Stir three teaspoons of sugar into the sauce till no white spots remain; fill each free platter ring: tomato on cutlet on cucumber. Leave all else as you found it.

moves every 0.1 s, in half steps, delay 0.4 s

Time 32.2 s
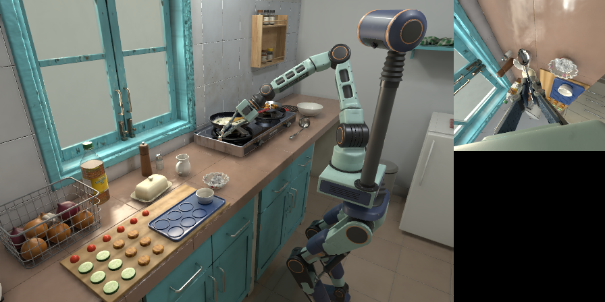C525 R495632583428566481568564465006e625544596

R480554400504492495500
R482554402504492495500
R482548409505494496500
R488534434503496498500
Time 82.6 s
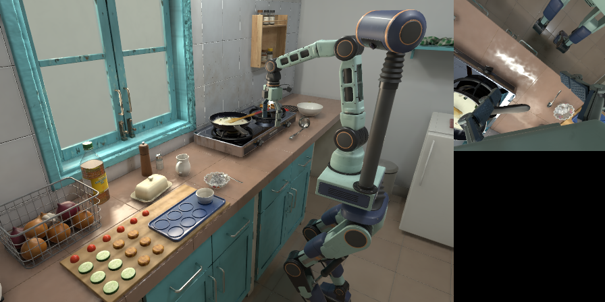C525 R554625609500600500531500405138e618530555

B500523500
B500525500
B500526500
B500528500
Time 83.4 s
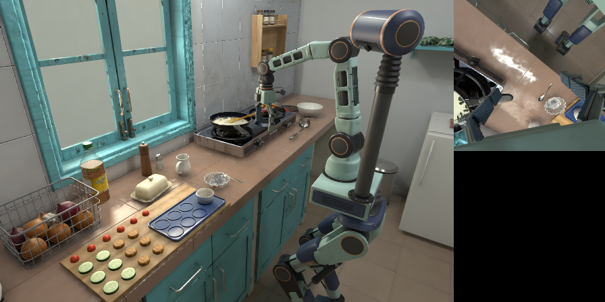C525 R543625594500600500531500405138e607530540

B500535499
B500536499
B500537500
B500538500
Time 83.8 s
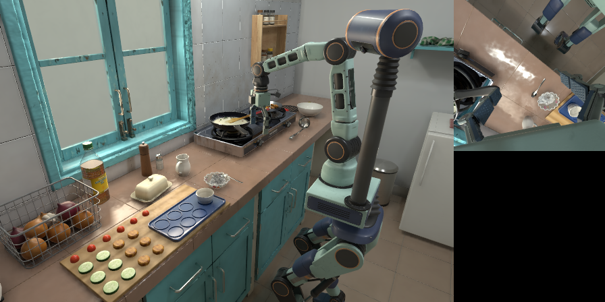C525 R536625583500600500531500405138e600530529

B500538499
B501538499
B501539500
B500540500
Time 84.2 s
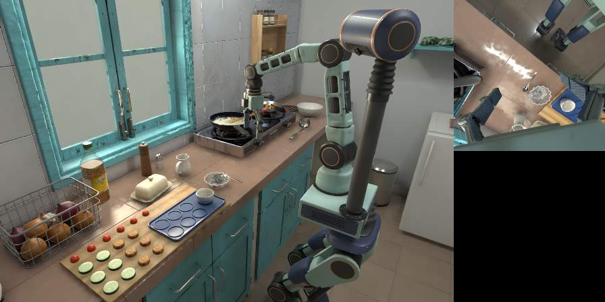C525 R526625570500600500531500405138e591530516

B500540499
B500540499
B500541499
B500540500
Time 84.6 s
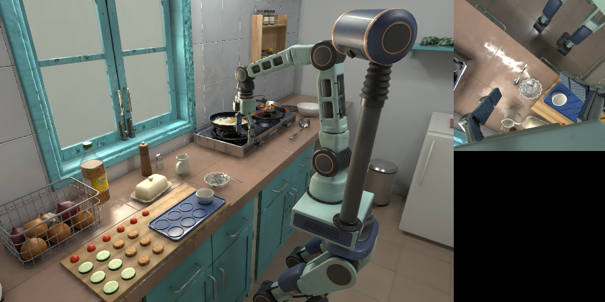C525 R517625556500600500531500405138e581530502

B500540500
B500540500
B500539499
B500539499
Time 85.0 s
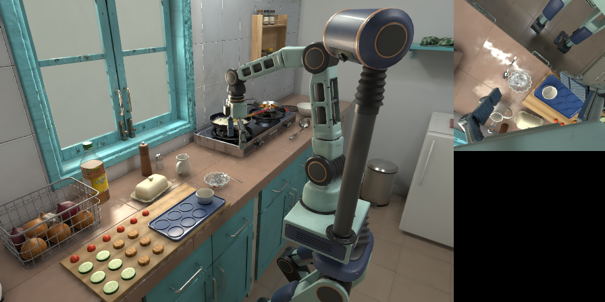C525 R507625541500600500530500405138e571530487

B500538499
B500537500
B500536500
B500536500
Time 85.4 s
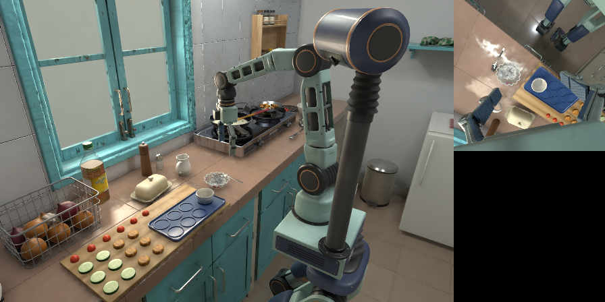C525 R497625527500600500530500405138e561530473

B500535499
B500533499
B500531499
B500531500
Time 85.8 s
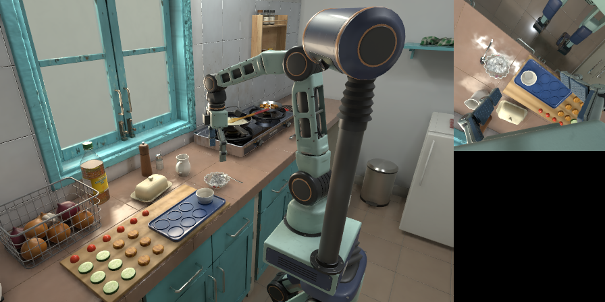C525 R488625514500600500530500405138e551530460

B500529500
B500527500
B500526500
B500524500
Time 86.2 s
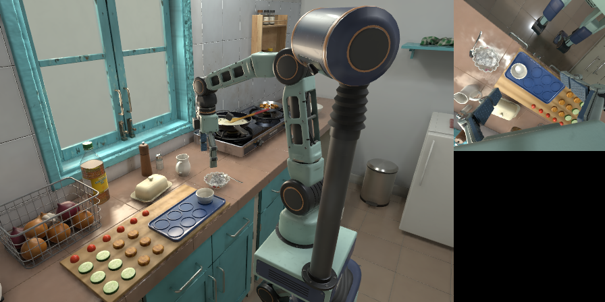C525 R479625503500600500530500405138e543530448

B500522499
B501520499
B501519500
B500517500
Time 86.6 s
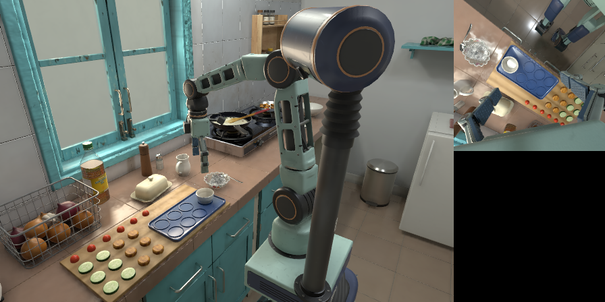C525 R472625493500600500530500405138e536530438

B499515500
B500512500
B500510500
B500508500
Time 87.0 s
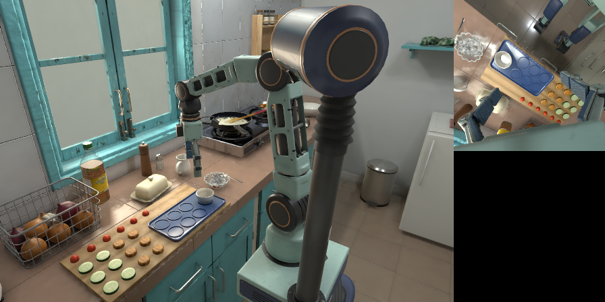C525 R467625486500600500530500405138e530530430

B500506500
B500504500
hold
hold
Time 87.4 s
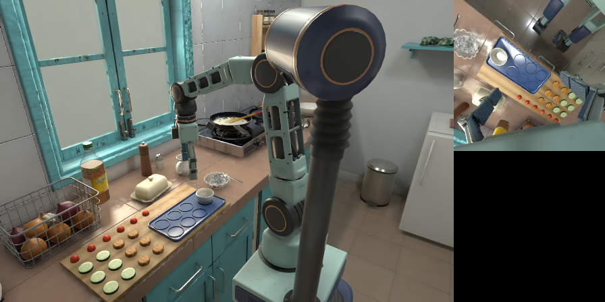C525 R464625482500600500530500405138e527530426

hold
hold
hold
hold
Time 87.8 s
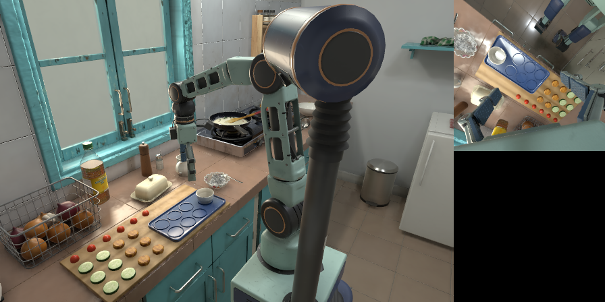C525 R464625480500600500530500405138e526530424

R490508490500500500460
R477518479500500500460
R460534463500500500460
R445546449500500500460
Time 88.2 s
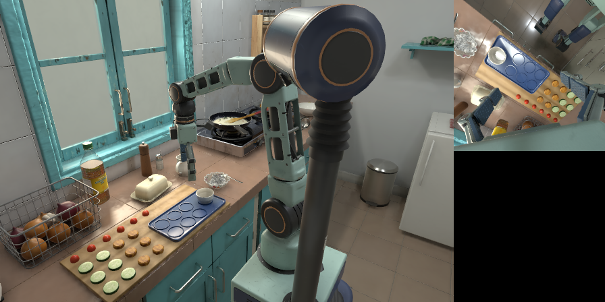C525 R464625480500600500530500405138e526530424

R436552440500498500460
R435554436500498500460
R436554438500500500465
R436554440
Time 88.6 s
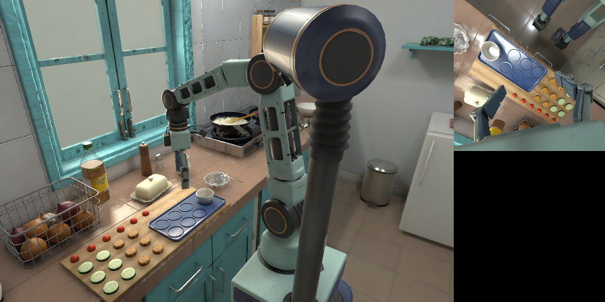C525 R458630474500600500530500405112e524531425

R432554438
R435554439500498503500
R435554436
R435554439
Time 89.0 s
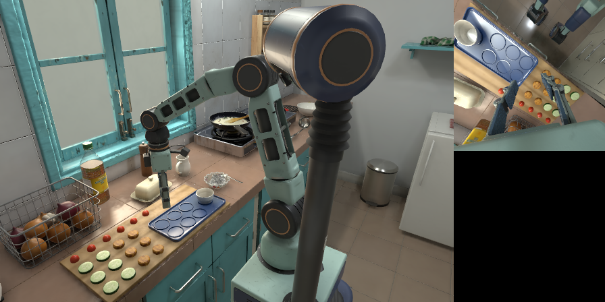C525 R443642461501600500530500405055e516533428

R435554439
R435554439
R436552440
R441548444
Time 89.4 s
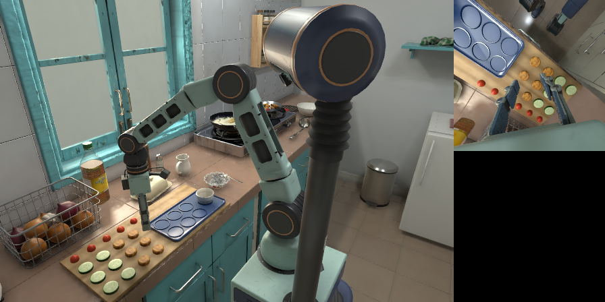C525 R429654447501600500531500405055e503538430

R456536458501498502500
R473522473
R487510490
hold
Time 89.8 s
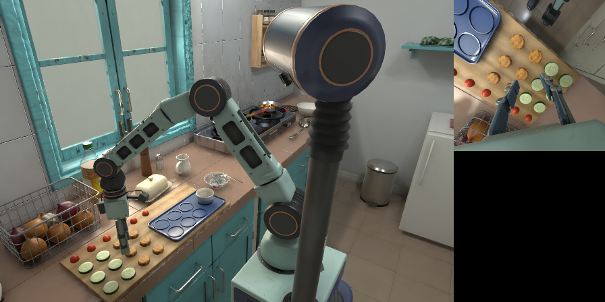C525 R415666433501600500531500405055e489546430

hold
hold
hold
hold
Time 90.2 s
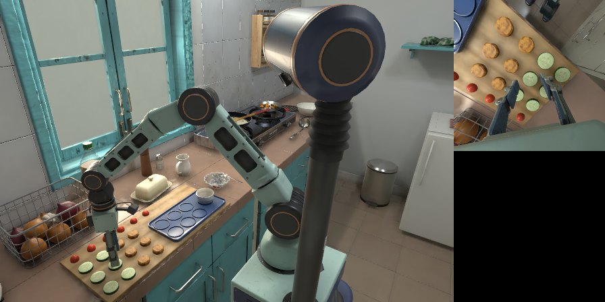C525 R409671428500600500532500405055e481551428

R498510497500510500500
R495522496500518500500
R495526496500514500500
R497524500500508500500
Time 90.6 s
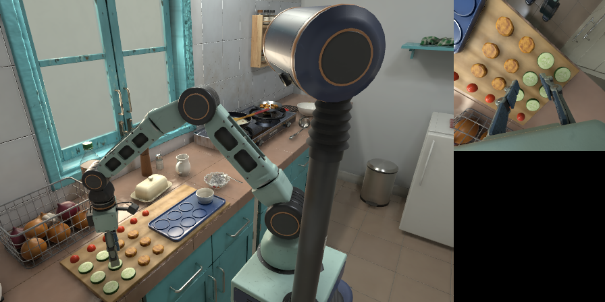C525 R410671428500600500532500405055e482551428

R499522498500504500500
R499520498
R500518500
R501514502
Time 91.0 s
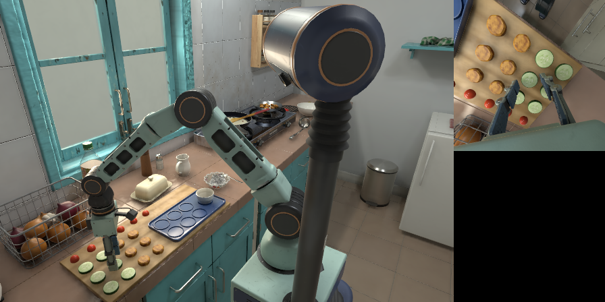C525 R409675428500600500523500403055e479552427

R501510502
hold
hold
R500506500
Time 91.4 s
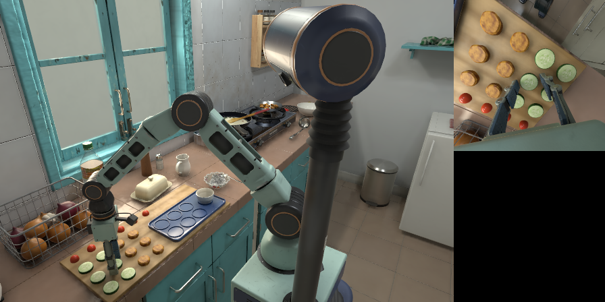C525 R409678427500600500521500402055e477554428

R500502500
R501496502
R501492502500500500490
R500494500500500500488
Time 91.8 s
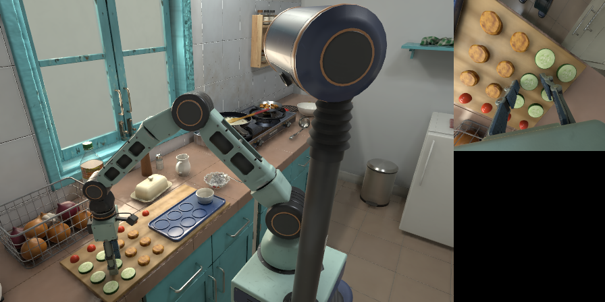C525 R409678427500600500521500402055e477554428

hold
hold
hold
hold
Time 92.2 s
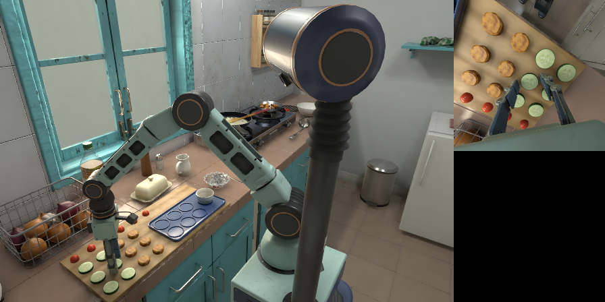C525 R409677428500600500521500402052e478554428

R500484500
R500468500
R500460500
R500466500
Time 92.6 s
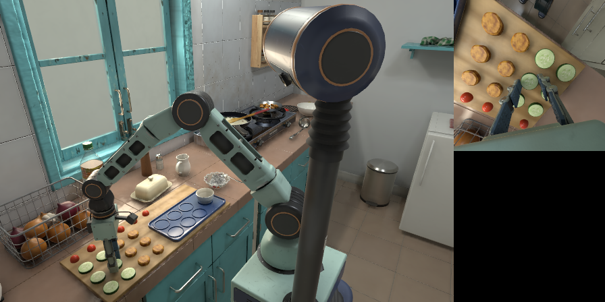C525 R409677428500600500521500402043e478554428

R500480500
hold
hold
hold
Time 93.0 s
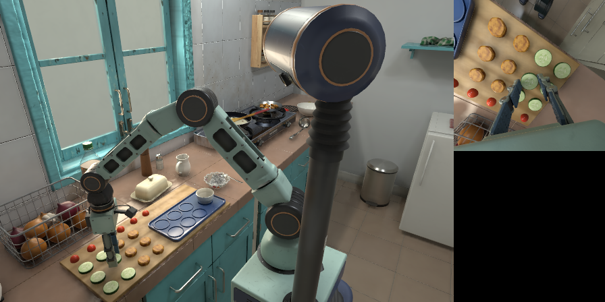C525 R409671428500600500522500402043e480551427

hold
hold
hold
R510500517
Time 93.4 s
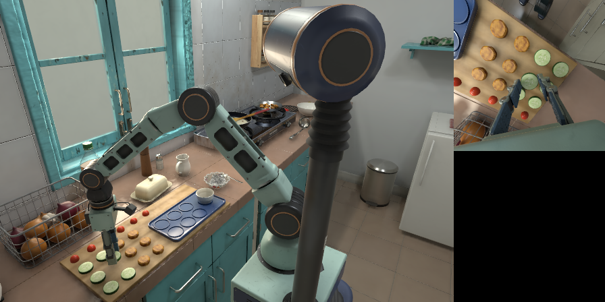C525 R409669428500600500521500402043e482550427

R523500538500498500500
R539498563
R551498579500496500500
R557500590500496500500
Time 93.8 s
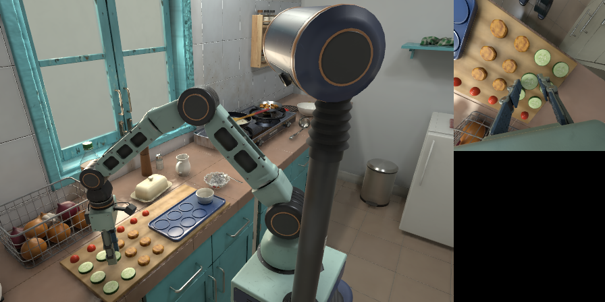C525 R409669428500600500522500402043e482550427

R557500590500496500500
R556500588500496500500
R557500590500496500500
R557500590502496499500
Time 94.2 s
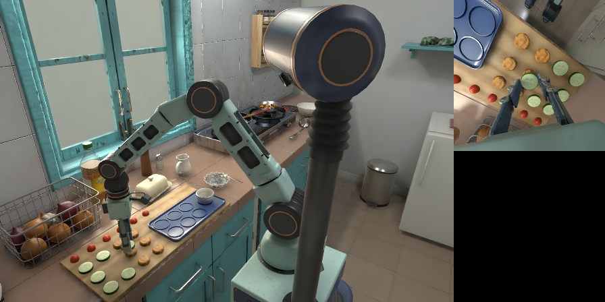C525 R418669443500600500524500403043e487547432

R554500587500496497500
R556500588
R556500588500496500500
R556500588
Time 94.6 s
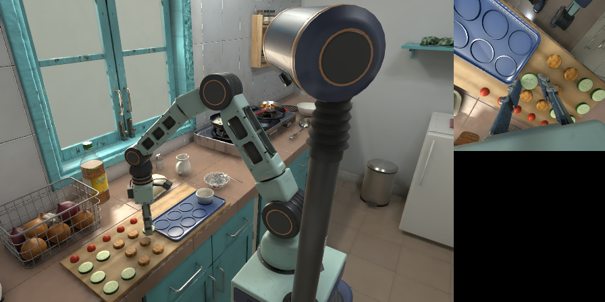C525 R430669463499600500527500404043e495545440

R553500585500496500500
R543500568
R529500546502498499500
R512498523
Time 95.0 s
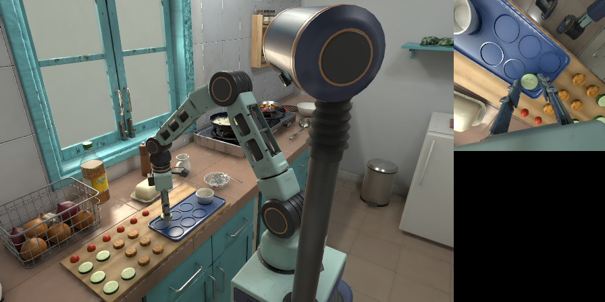C525 R442669482500600500530500404043e501545447

R503500508
hold
hold
hold
